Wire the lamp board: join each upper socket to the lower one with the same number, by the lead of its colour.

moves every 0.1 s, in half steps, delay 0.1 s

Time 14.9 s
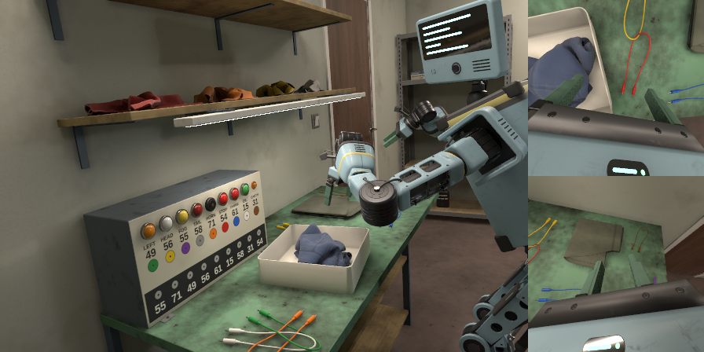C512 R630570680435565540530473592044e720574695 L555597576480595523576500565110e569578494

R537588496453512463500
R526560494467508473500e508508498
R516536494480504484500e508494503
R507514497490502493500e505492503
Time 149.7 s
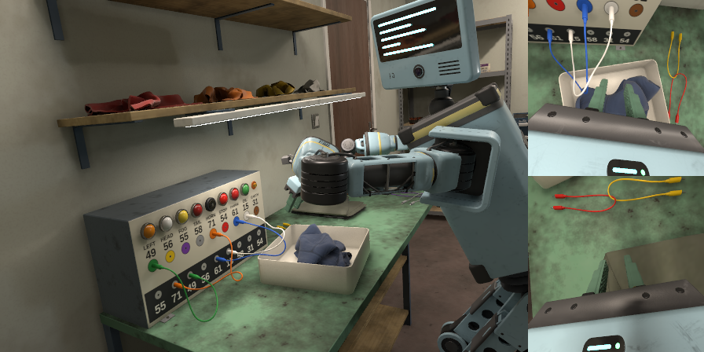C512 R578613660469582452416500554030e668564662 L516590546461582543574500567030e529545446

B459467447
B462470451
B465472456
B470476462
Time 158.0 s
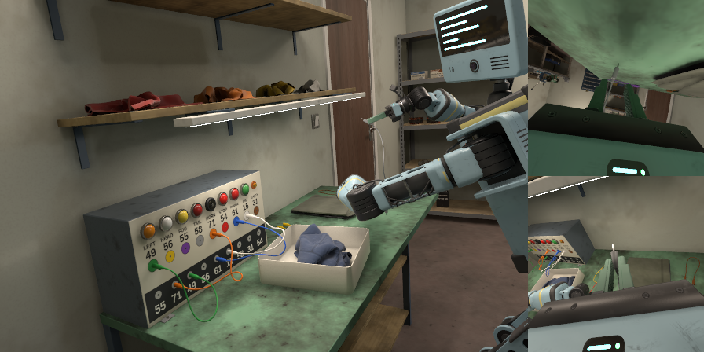C512 R604538651409535521522500598010e723548656 L607624635558554562427500568030e568585525

hold
hold
hold
hold
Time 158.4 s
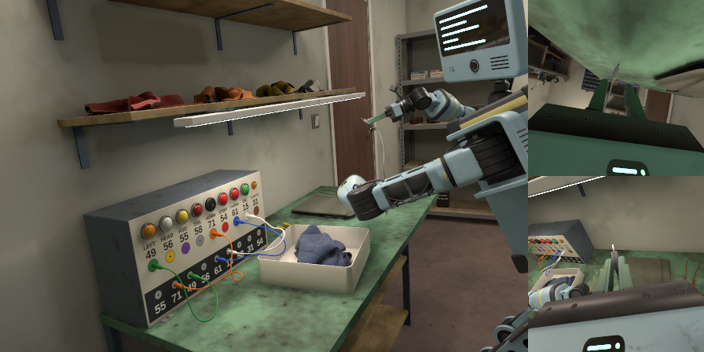C512 R604538651409535521522500598010e723548656 L607624635558554562427500568030e568585525

hold
L502500501503500499504
L509506508504500501500
L518514517505500503500
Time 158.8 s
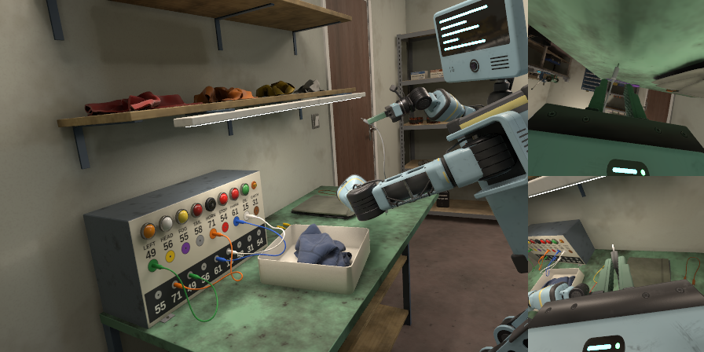C512 R604537651409535521522500598010e723548656 L607624635558553562427500568034e568585525

L526524525508500506500
L530530530512500508500e523516523
L530532530512500508500e525516524
L529528529512500508500
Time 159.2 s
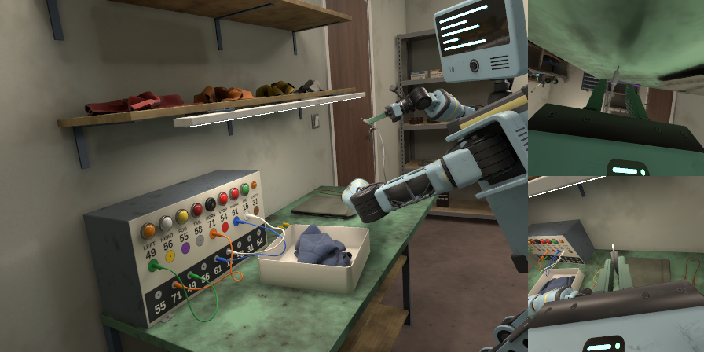C512 R604537651409535521522500598010e723548656 L613629641556551566427492568034e574589530

L526522525508500506500
L520512521
L513504516
L508502510
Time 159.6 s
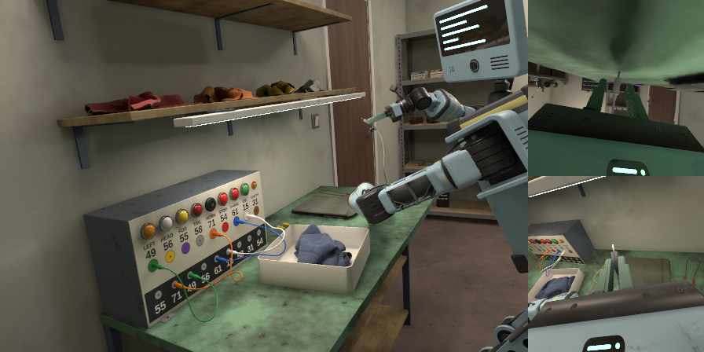C512 R604537651409535521522500598010e723548656 L618633646554549568428486568034e578592534

hold
hold
L500500500502500501466
hold
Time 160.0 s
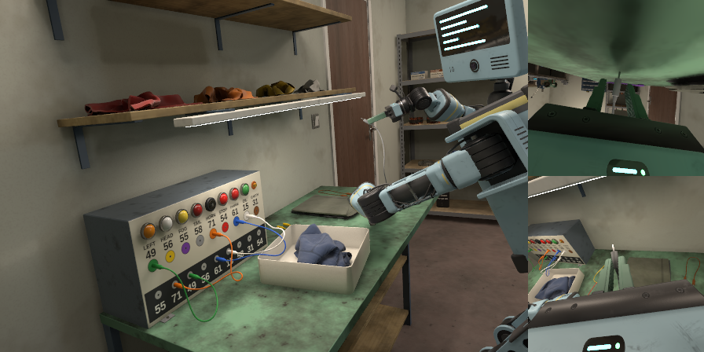C512 R604537651409535521522500598010e723548656 L619633647554549568427486567034e578592534

hold
hold
hold
hold
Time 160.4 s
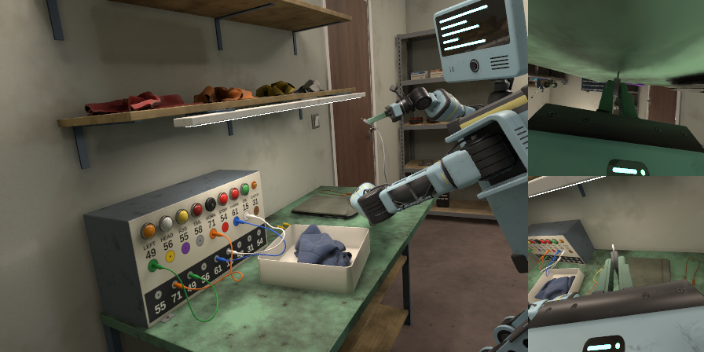C512 R604538651409535521522500598010e723548656 L619633647554549569428485567010e578592534

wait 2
L500482500
L500460500
L498430499
L496412495497502501500e466438501
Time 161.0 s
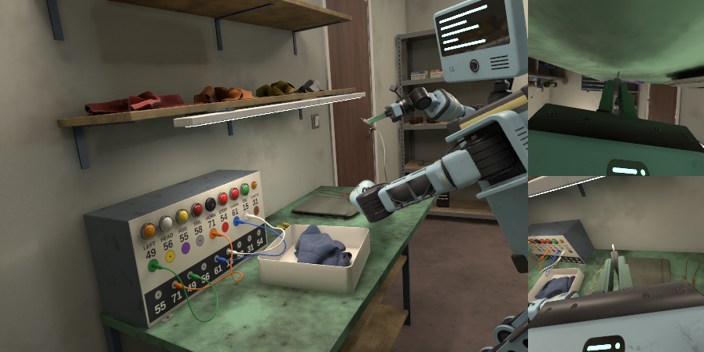C512 R604537651409535521522500598010e723548656 L619627647554549568428485567010e575587534

L491400477490510508500
R500500500500502500500 L484406453480518518500
L466424422470530530500
R498502499 L451448394462540542500
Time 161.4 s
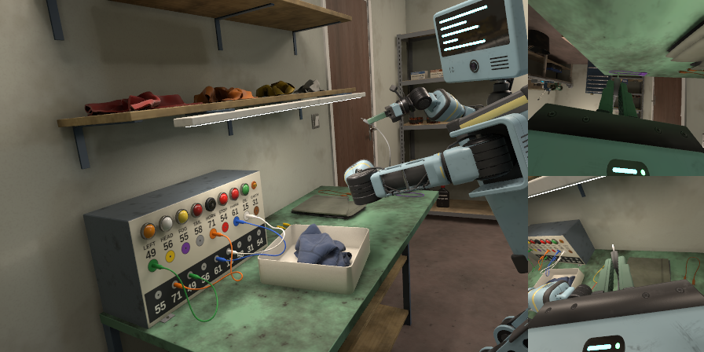C512 R604537651409535521523500597010e723548656 L616607640554561558435486575010e567568532

R500510493499504497500 L438472381459548550500e478410483
R500524483497512493500 L430490378463550555500e482418480
R499544466496524485500 L423494382469552556500e486428478
R500564450493534478500 L413492386474552560500e486436471
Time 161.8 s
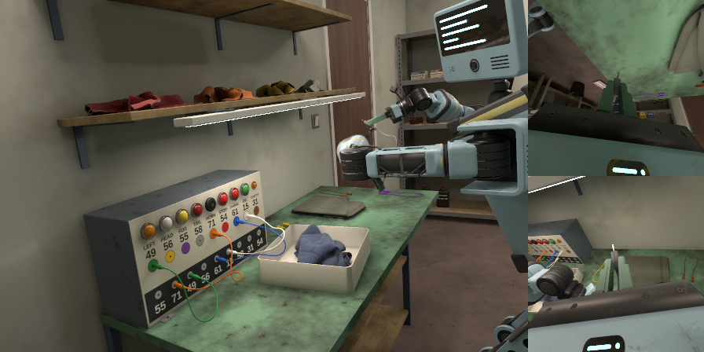C512 R604541648411538526529500596010e719548655 L603602615539589522469490594010e562551527

R503574435488540475500 L408480397483554561500e485436461
R506586427485544473500 L406480403489554563500
R508584421485546473500e394490467 L406472414497554561500
R510584417482546473500e391496458 L406468424503556560500
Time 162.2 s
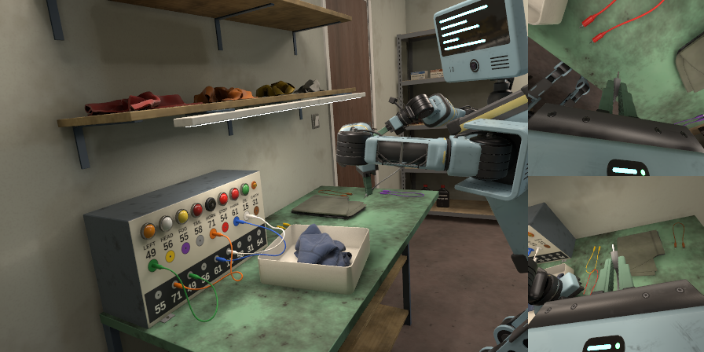C512 R604555636428554544552501585010e706547653 L586599596505600505505495600010e559542520

R511584413478546475500e394498450 L409462434510556557500
R513584410477546477500e406480446 L418460442516554554500
R512576411477542480500e422462445 L429458452521552548500
R510564417477538484500e434456444 L441458462524546540500
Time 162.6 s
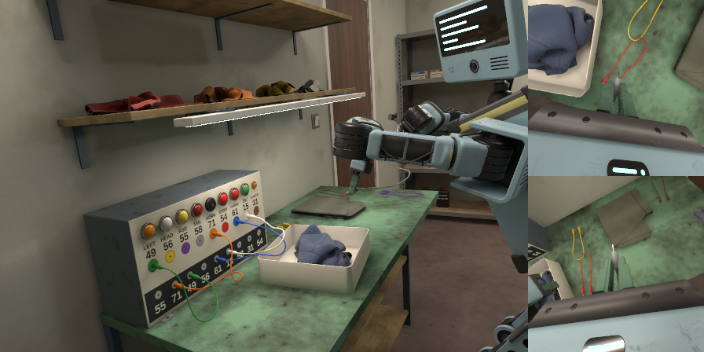C512 R607575615460573555580500560010e679542639 L565590580464591522550499587010e554535494

R507548440482528490500e458466459 L461470476519534530500
R505530465489516495500e476478474 L477482487512522518500
R503514485493508496500e491488489 L491490496507510507500
hold
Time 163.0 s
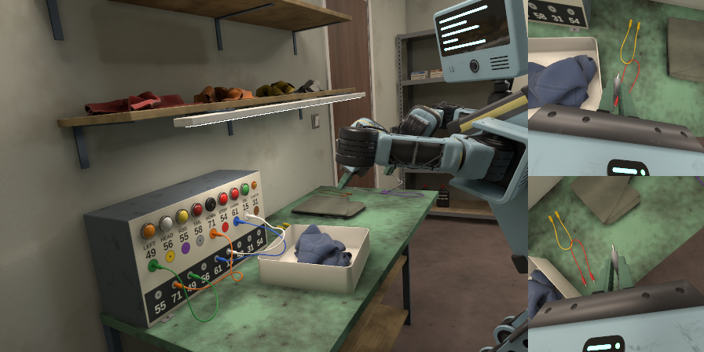C512 R608584604474581553589500545010e673537633 L558585575455579541568500574010e554536482

L500500500
hold
R500500500
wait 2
L499500502
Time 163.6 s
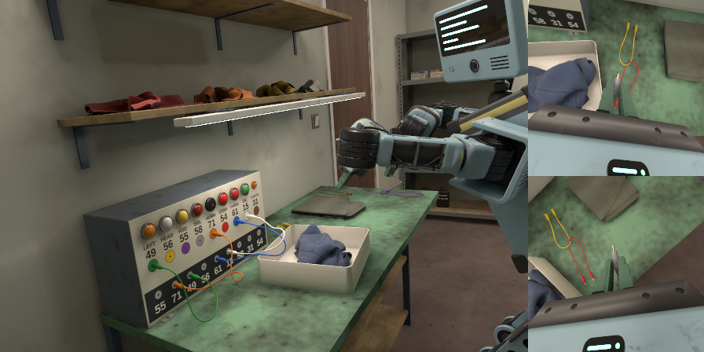C512 R608584604475582552590499544010e673537632 L558584575455579542568500573010e554537480

hold
hold
hold
B502501502
B506505508
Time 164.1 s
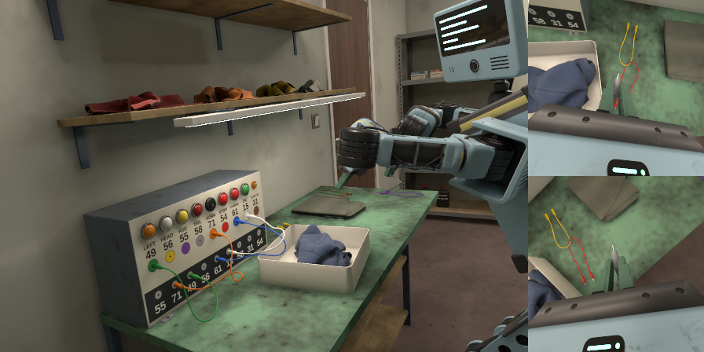C512 R608584604475582552590499544010e672537632 L557584575455579542568500573010e554537481

B512511517
R496502499500500500500 B519518526
B525523534
B530527541
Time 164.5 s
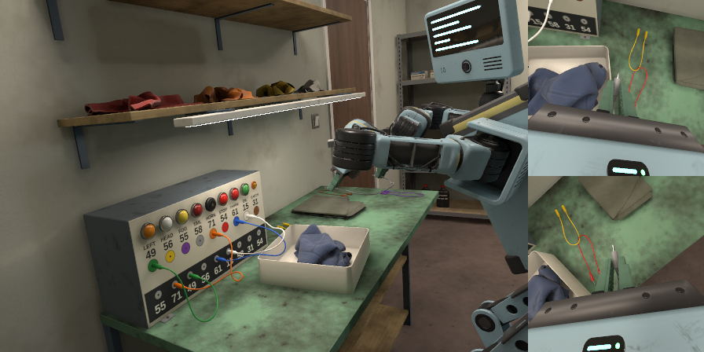C512 R592584598471582550586500551010e654537632 L544584566452579539563500578010e547537472

B533531547
B536535552
B539538555
B540538556
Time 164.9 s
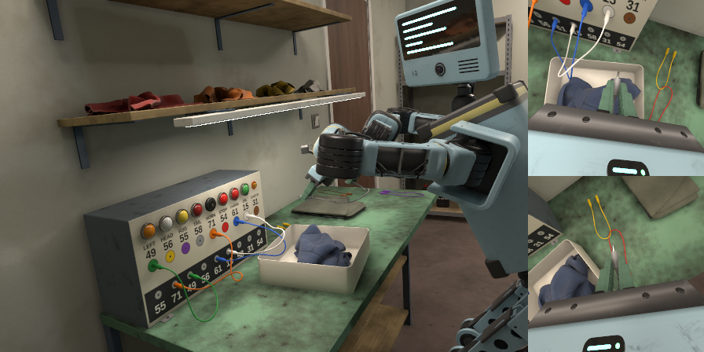C512 R560585583464582545578500563010e617537625 L517584544447579531550500586010e535537451

B540538557
B539538556
B537536553
B534533549
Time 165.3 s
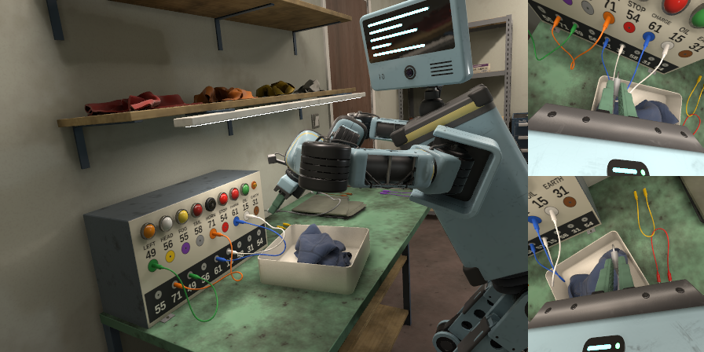C512 R528585561457582538566499575010e576537612 L492585516443579522535499594010e525537426

B530529543
B526524537
B521519530
B515514521
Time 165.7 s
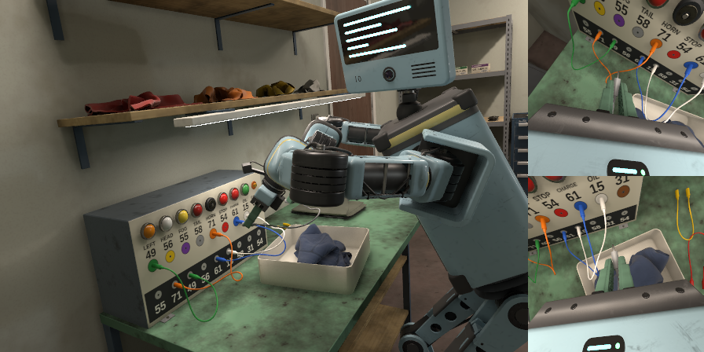C512 R508585543453582533557499582010e551537599 L477585493440579516525499597010e521537409

B509508512
hold
hold
hold
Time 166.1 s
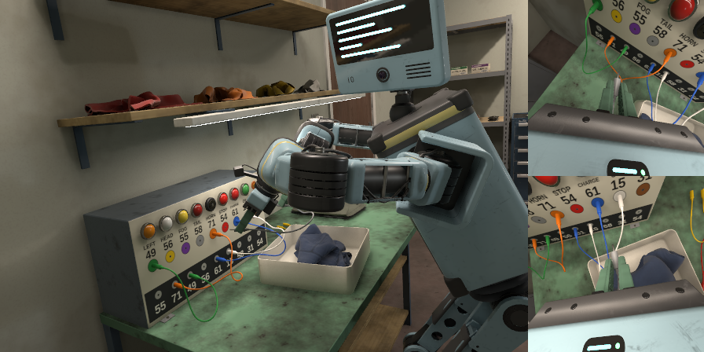C512 R504585539452582532555499583010e546537596 L475585489440579514522499597010e520537405

hold
hold
hold
R500500500
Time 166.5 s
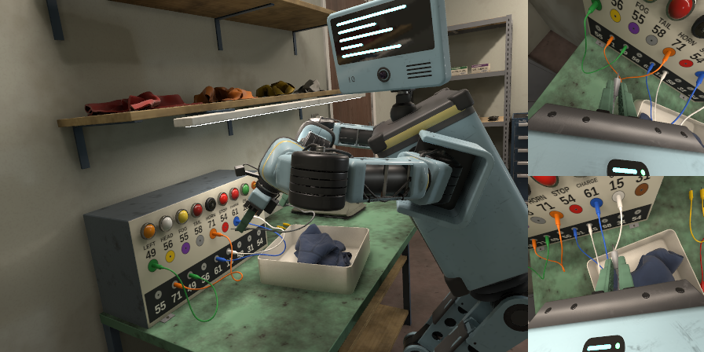C512 R505585539452582532555500583010e546537597 L475585489440579514522500597010e520537406

hold
hold
R489506505e504488505 L497502501
R477514513e506482506 L493502503
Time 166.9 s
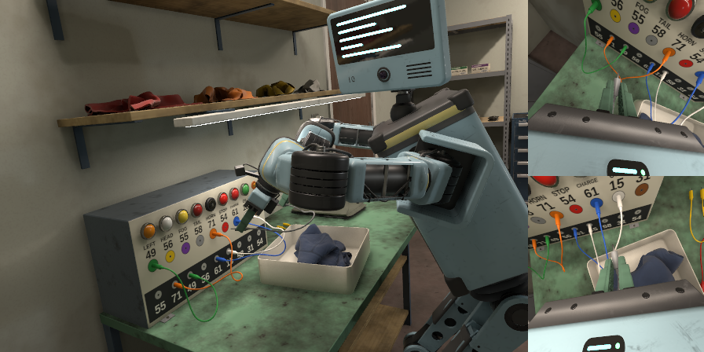C512 R505585539452582532555500583010e546537596 L475584489440579514522500597010e520537406

R458528527e504500512 L487504505
R442544536e500522514 L480506508
R439560536e499534516 L472508513
R444572532 L465514515
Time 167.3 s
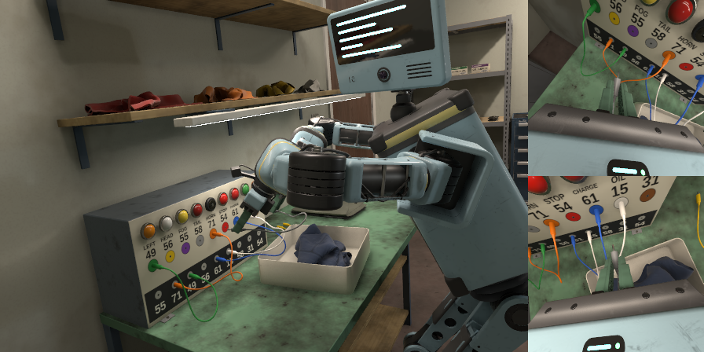C512 R493594546453582532556499583010e547539599 L471586491440579514522500597010e518537408

R452576528 L460514516500502500500
R458576522 L457514517
R461574515 L459514518
R459570506 L464514517
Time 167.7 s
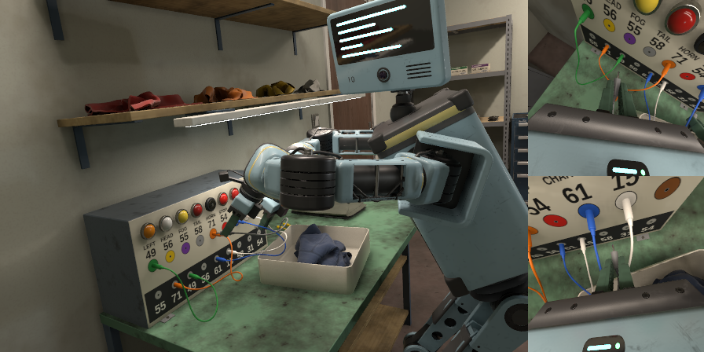C512 R485608551452582532556499583010e546547600 L463588494440579514523500597010e516538411

R460558499 L472510513
R464546493497500501500 L477506509e494496513
R474532492 L484504506
R483520493 L491502503
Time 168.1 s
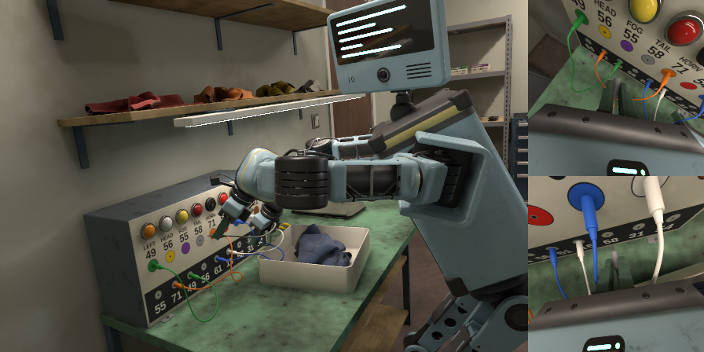C512 R476621551452582532556500583010e544557595 L457591497440579515523500597010e513539416

R489508498
R493502500
L500500500
R499500502
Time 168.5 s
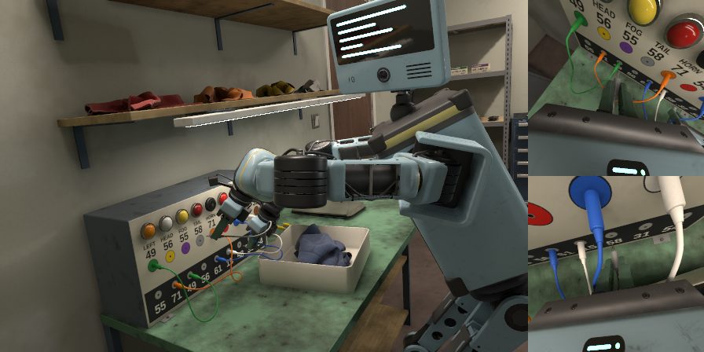C512 R474622551452582531555500583010e544558594 L456591497440579515523500597010e513539416

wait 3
R498498503
R494498506
R493500507502500501500
R491500506
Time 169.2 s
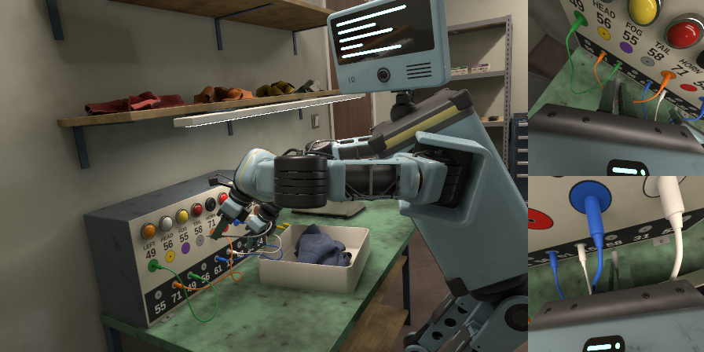C512 R474622552452582532555500583010e544558594 L456591497440579515523500597010e513539416

R491500506
R489500505
R490502508
R490500508
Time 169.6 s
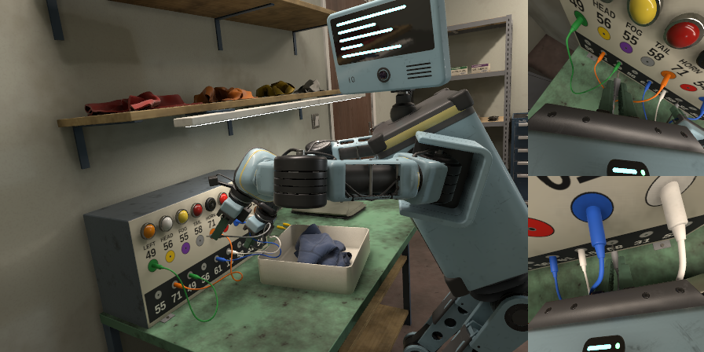C512 R472622553452581532555500583010e544558594 L456591497440579515523500597010e513539416

R490500508
R490500508
R490500508500500500500
R487500508
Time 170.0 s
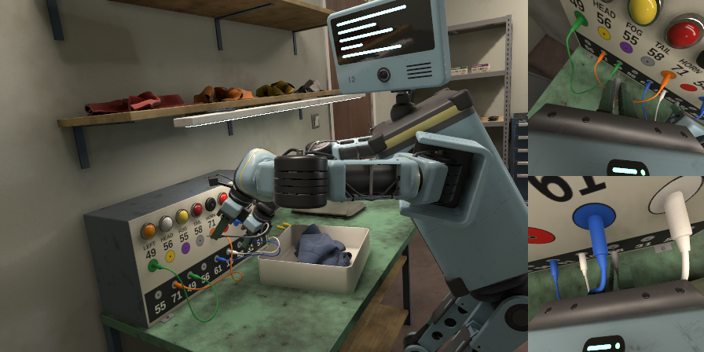C512 R470622554452582532555500583010e544558594 L456591497440579515523500597010e513539416

R486500510
R485500512
R482500512
R481500514
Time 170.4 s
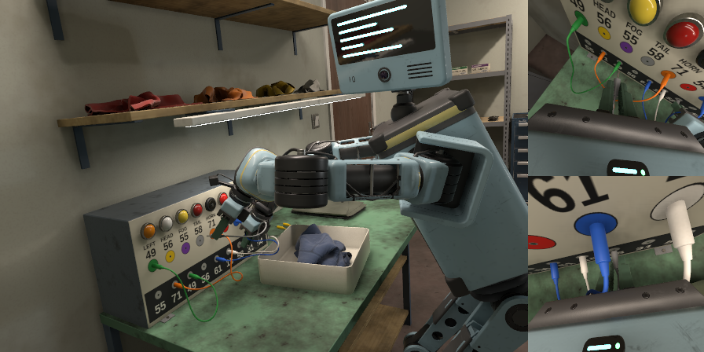C512 R468622555453582532555500583010e544559593 L457591497440579515523500597010e513539416

R481500514
R479500517
R475502519
R471502521
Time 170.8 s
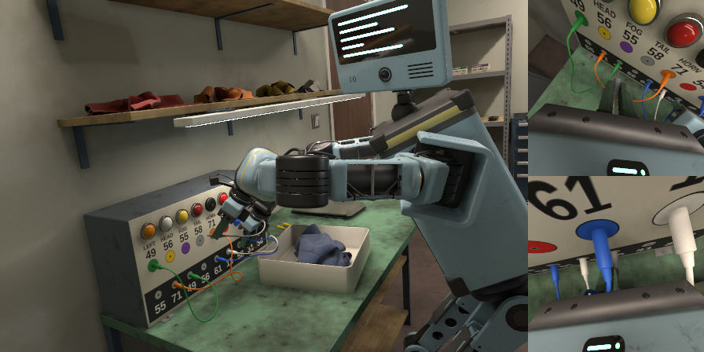C512 R468622555453583531555499584010e544559593 L457590497440579515523500597010e513539416

R496502502501500503500
hold
hold
R495502504
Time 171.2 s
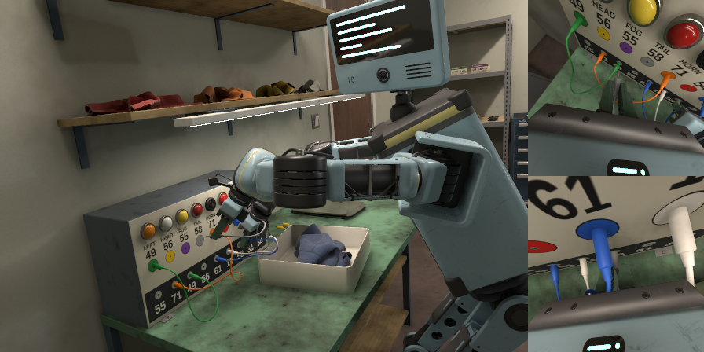C512 R468622555453582531555500584010e544559593 L456591497440579515523500597010e513539417

hold
hold
R498502503501500503500
R502502501501500503517
hold
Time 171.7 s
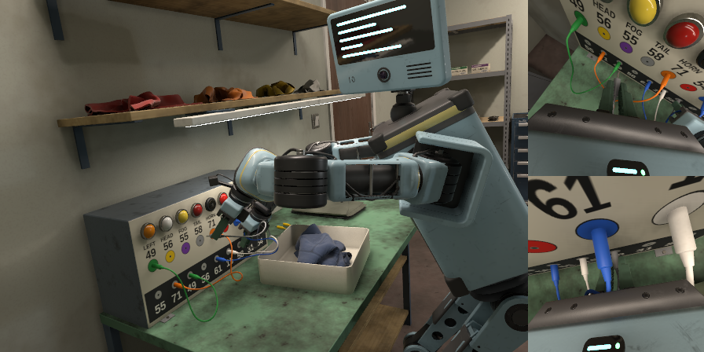C512 R468622555452582531555500584010e544559594 L456591497440579515523500597010e513539416

hold
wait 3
R500500500
R501498498 L500498500
R508490496 L500492500
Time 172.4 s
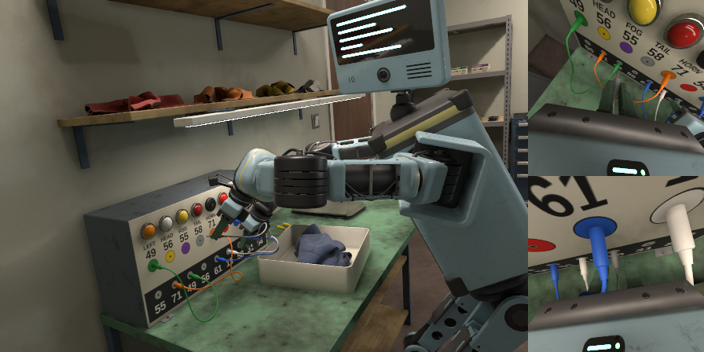C512 R469622555452582531555500584027e544559594 L456591497440579515523500597010e513539416

R517476490 L501486503500502500500
R531456480 L506488509500512500500
R543438471e500460507 L509496518500524500500
R556430468e501452506 L510514531500536500500
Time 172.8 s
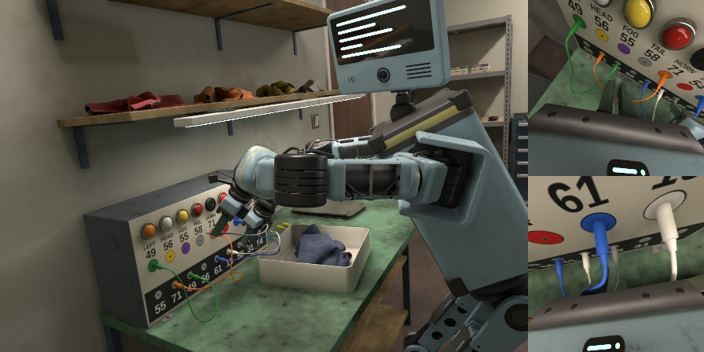C512 R473615552452582531555500584027e544554595 L457589499441579518529500596010e513539415

R563428468e503454507 L507530543500544500500
R576428469500494500500e508456517 L492536543500536500500
R590432471500488500500e510458521 L477536538500522500500
R593436473500476500500e514460529 L470528530500510500500
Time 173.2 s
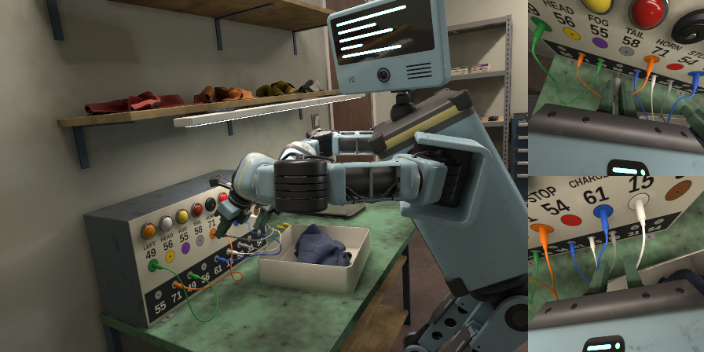C512 R488600545450582530552501585027e546544599 L457595507448579533553500585010e512542418

R588448473501466498500e516464533 L472524524
R564466480501470498500 L478518514
R537484489501478498503 L484510509
R515496496 L489504505
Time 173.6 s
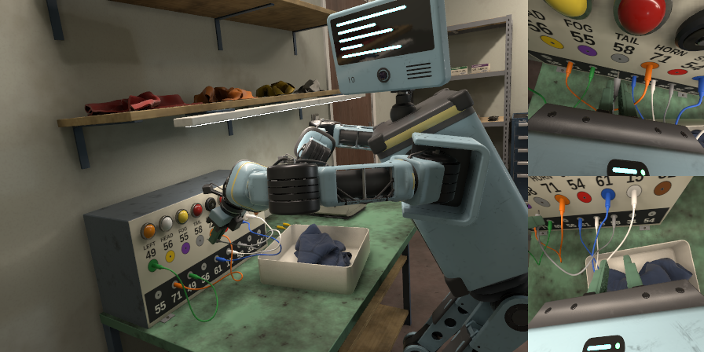C512 R503590540446582520535500594027e548539604 L452599511449579534555500583010e510544422

L494502506
R500500500 L496500502
hold
hold
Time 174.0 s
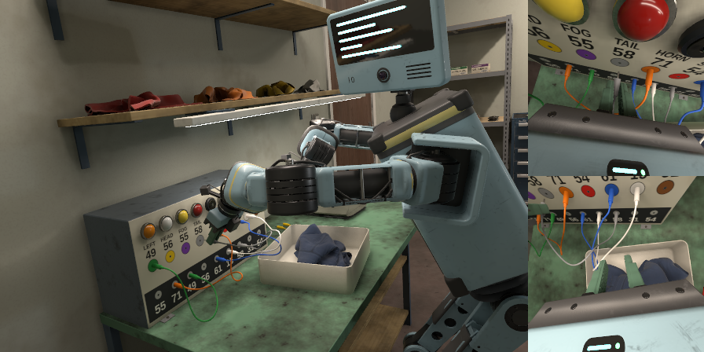C512 R505590539445582518531500595030e549539605 L450599512449579534555500583010e509544424

L500500500
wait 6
L500502500
L496504502498500499500
L494506506
L493504507
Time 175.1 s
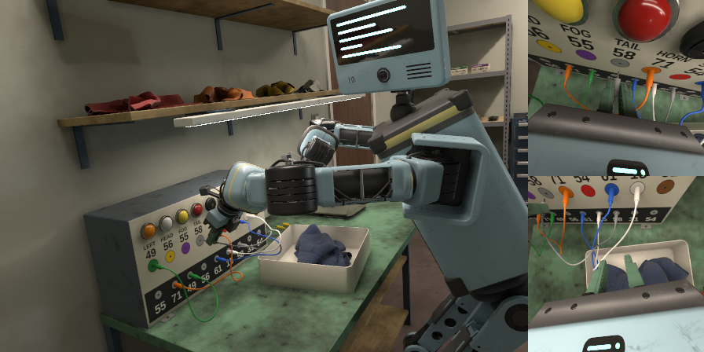C512 R505590539445582518531500595030e549539605 L449600513449579534555500583010e509545425

L491502506
L491500506
L491500506
L489500505
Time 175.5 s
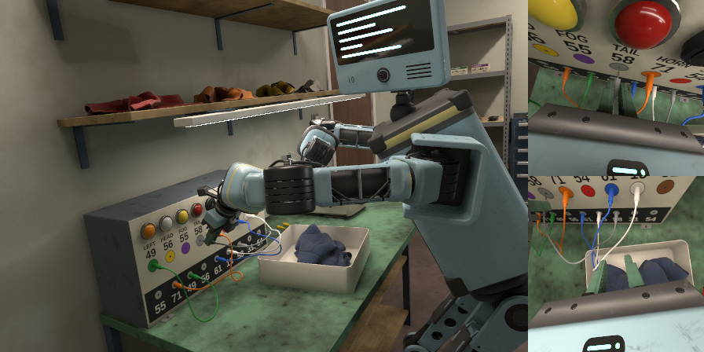C512 R505590539445582518531500595030e549539605 L448601514449579534555500583010e508545426

L489500505
L491500506
L493500507
L493500507
